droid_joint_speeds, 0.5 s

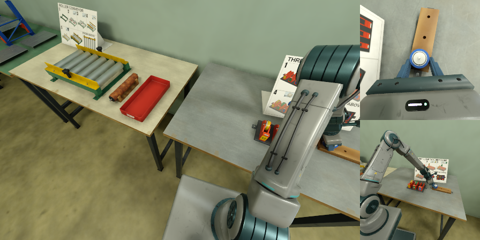R joints 4 44 -34 107 -22 15 77, 507 -372 38, 8 -56 -82, -99 -13 -1, 48. Torso joints 513. Base. Camera -8 173 665, 56 18 -81, 31 -95 0

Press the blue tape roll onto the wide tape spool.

[0.41, -0.27, 0.44, -0.13, 0.20, 0.40, -0.36, 0.65, 0.001, 0.000, 0.000, 0.000]
